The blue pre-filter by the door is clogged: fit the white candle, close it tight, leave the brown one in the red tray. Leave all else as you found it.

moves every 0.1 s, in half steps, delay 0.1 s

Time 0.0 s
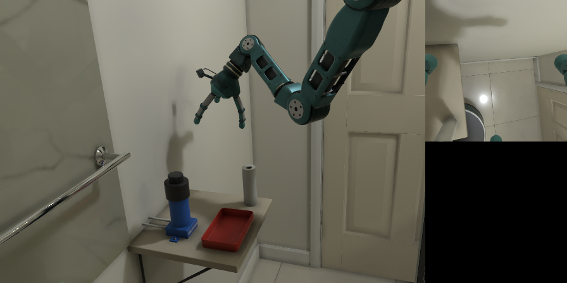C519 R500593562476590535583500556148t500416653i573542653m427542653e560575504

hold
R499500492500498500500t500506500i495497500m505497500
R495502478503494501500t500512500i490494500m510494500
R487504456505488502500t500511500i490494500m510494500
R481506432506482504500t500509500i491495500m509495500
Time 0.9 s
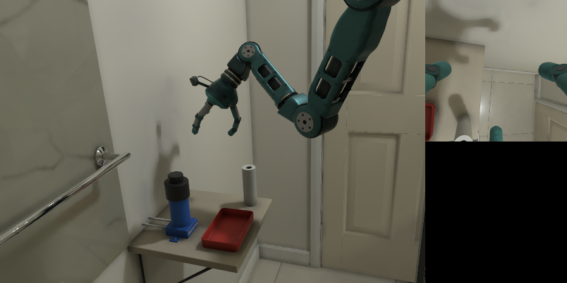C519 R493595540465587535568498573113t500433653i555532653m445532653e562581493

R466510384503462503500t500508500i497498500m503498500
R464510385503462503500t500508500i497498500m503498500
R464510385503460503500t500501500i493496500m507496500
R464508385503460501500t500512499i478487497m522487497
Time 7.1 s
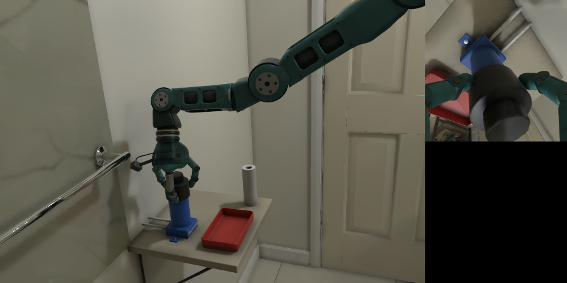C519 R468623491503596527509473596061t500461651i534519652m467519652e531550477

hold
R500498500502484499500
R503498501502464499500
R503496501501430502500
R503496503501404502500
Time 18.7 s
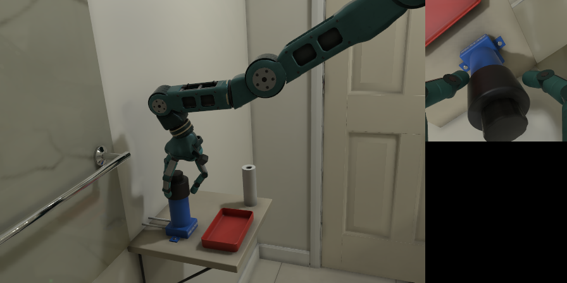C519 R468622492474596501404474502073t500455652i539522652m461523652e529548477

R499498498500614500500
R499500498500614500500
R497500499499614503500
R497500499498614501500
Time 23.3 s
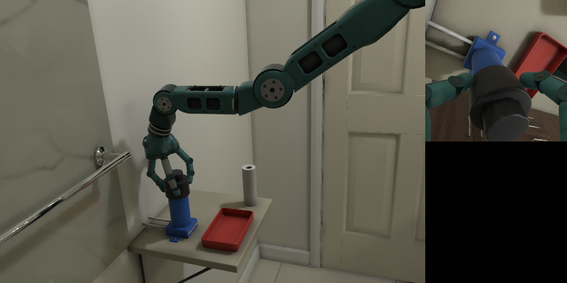C519 R467621492523597490589475462065t500460652i536521653m464521652e533554476

R502500499500528500500t500498500i501501500m498501500
R504500500499562498500t500497500i503501500m497502500
R505500502499594498500m498501500
R503500503500610500500
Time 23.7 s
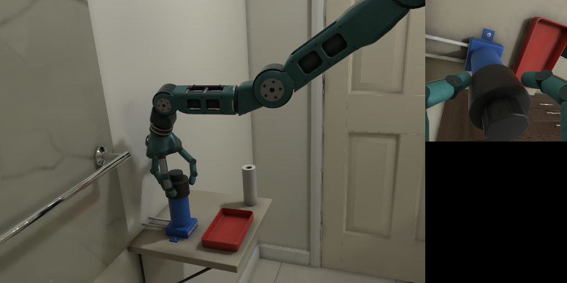C519 R468621492520597483572474436070t500457652i538522653m462522652e533554476

R503500503501614502500t500499500
R504500500500614500500t500499500
R504500500500614500500t500498500
R504500498500614500500
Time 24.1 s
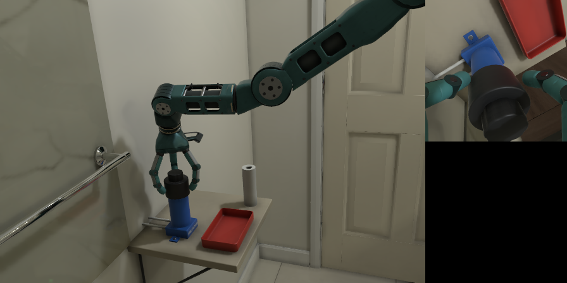C519 R468621492501597474504474404072t500456652i539522653m461522652e532553476

R504500498500614500500
R503500497500614500500
R501500497500614500500
R503500497500614500500
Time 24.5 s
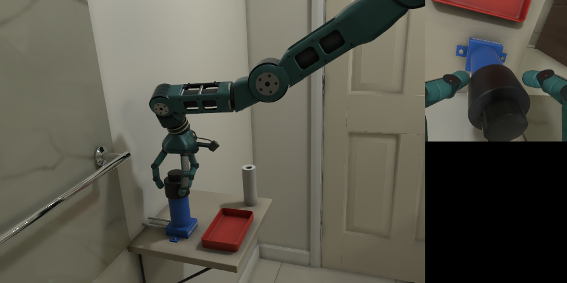C519 R468621492481597482432474431073t500455652i539522653m461522652e531550476

R501498497498614501500
R501500497498614501500
R501500497500614500500
R501500497500614500500
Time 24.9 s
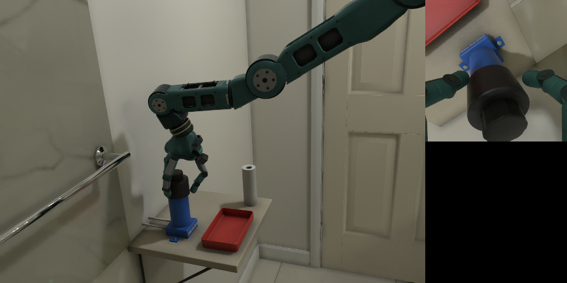C519 R468621492474596501404474502073t500455652i539522653m461522652e529548477

R498500496498614501500
R497500499498614501500
R497500499498614501500
R497500499500614500500
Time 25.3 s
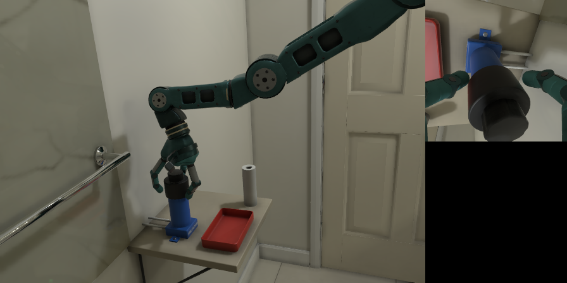C519 R468621491482596520435473572073t500455652i539522653m461522652e530548477

R497500499500612500500
R496500500498596501500
R498500501498574501500
R498500501500542500500
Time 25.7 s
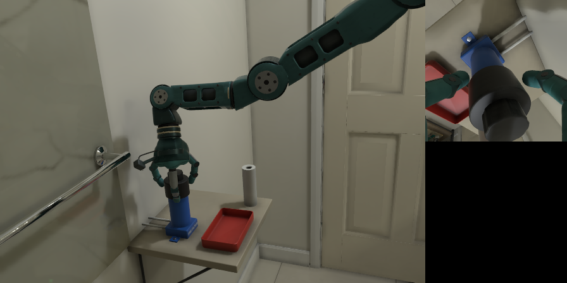C519 R468621491500597526500474597073t500455652i539522653m461522652e531550477

R500500500500516500500
hold
hold
Rt500502501i497499500m502499501
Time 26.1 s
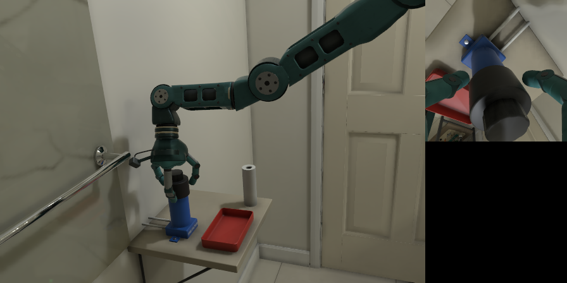C519 R468621491503597526512474596073t500455652i539522653m461522652e531550477

R501500502500498500500t500504501i496497500m504498501
R501500502500496500500t500505500m504498500
R500500500500492500500t500505500i495497500m505497500
R502500499500464500500t500506498i492496498m508495498
R503500501500432500500t500519494i477487491m523487491
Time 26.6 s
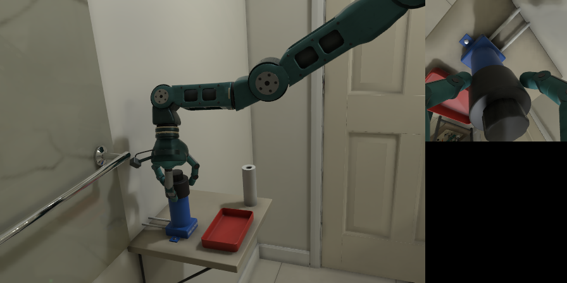C519 R468621491503597526509474596066t500459653i535520653m464521653e531550478

R505498502502404499500t500530488i464479481m537479481
R505498502502390499500t500532487i462478479m539478479
R503498503502382499500t500531488m537479480
R504496505500380500500t500530489i463479481m536479481
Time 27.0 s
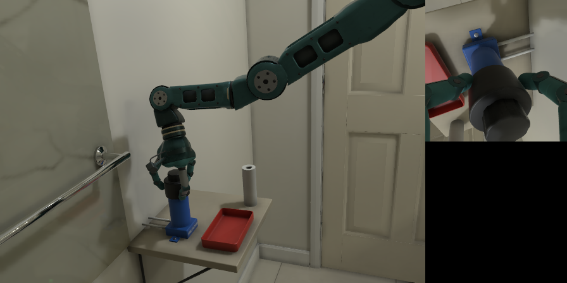C519 R468622492487597523452474584061t500461651i534519652m467519652e530549478

R502496505500380500500t500529490i464479482m535480482
R502496505502380499500i465480482
R500496504503378501500t500528490i465480483m534481483
R500496504503380501500t500527490i466480483
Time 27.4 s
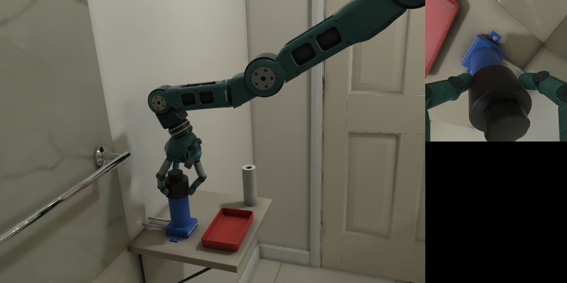C519 R468621492475597505405475519061t500461652i534519652m467519652e529547477

R498496505501380502500m533481484
R498496505501380502500t500527491
R498496505501378502500
R495496504503378501500
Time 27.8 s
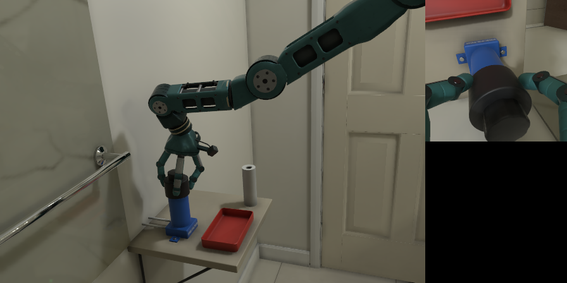C519 R468621492480597484424474441061t500461652i534519652m467519652e530549476

R495496504500380500500
R495496502500380500500
R495496502501380502500
R496496500501380502500t500526491i467481484m533482485
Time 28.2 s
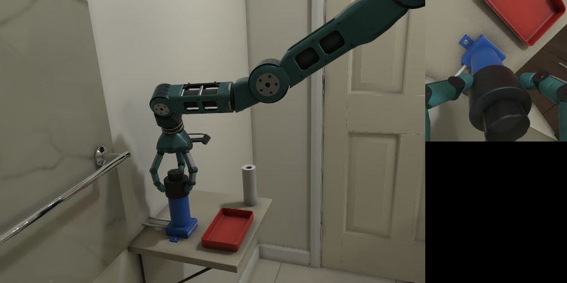C519 R468621492500597474496474403061t500461652i534519652m467519652e531551476

R496496500498380501500
R496496500498384501500
R496496500500398500500
R497496499500420500500
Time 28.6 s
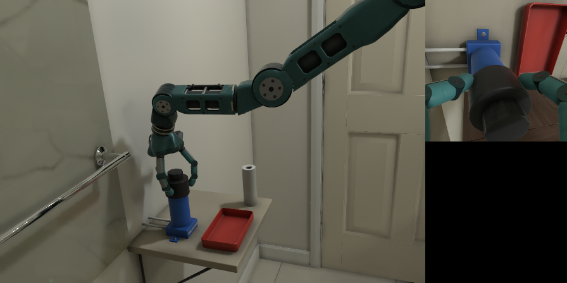C519 R468621492519597482570474433061t500461652i534519652m467519652e533553476

R498496501500454500500
hold
hold
hold
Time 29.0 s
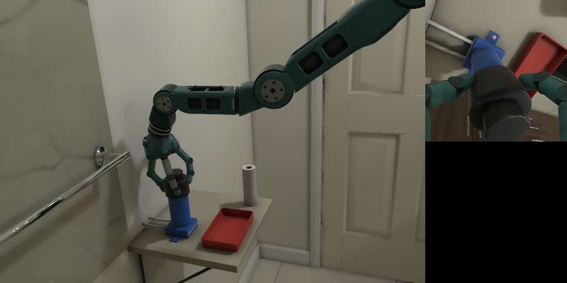C519 R468621492524597491590475463061t500461652i534519652m467519652e534554476

Rt500513496i482490494m517490494
Rt500501500i500500501m501500500
R499496503500504500500t500499500i501500500m499500500
R498498501500506500500t500499500i501501500m499500500
R500498500500514500500t500498500i501501500m499500500
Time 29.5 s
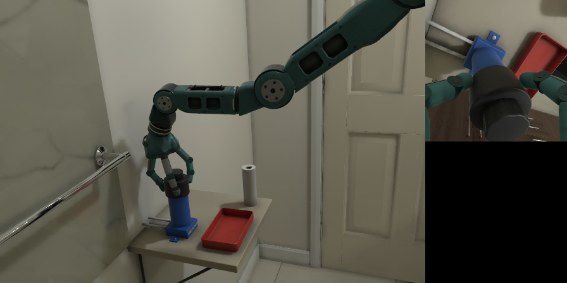C519 R467621492523597491589475462065t500460652i536521653m464521653e534554476

R502498499502528504500t500497500i502501500m499500500
R506498499505558506500t500497500i502501500m499501500
R508498499509588511500i502501499m499501499
R505496498512606512500
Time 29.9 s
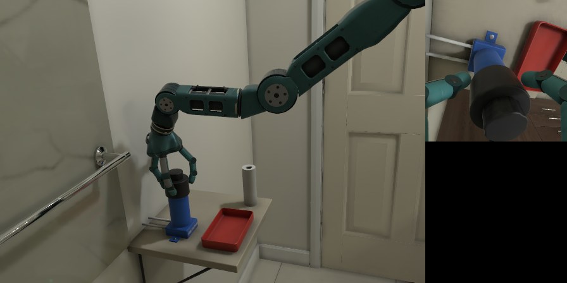C519 R467620493516598487575480437070t500457652i538522653m462522653e535557475

R505496498516608511500t500499500i501501500m499501500
R503496497518608505500
R500496496519604503500t500499501
R499496498515588500500t500499501
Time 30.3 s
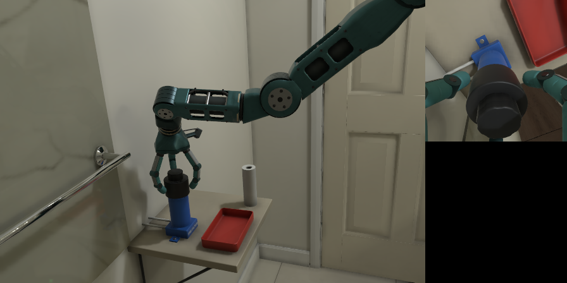C519 R468619492501600493510493401073t500456652i539522652m461522652e536558470

R497498499513568499500
R500498500508542499500
hold
R502500499500504500500
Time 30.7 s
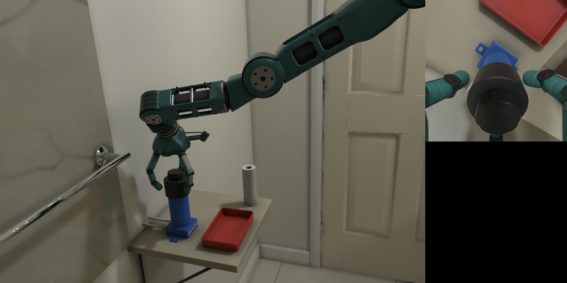C519 R468619492500600501469501405073t500455653i539523652m461522652e526545468

hold
hold
R500500500500498500500t500502500i499499500m501499500
Rt500505500i496498500m504498500
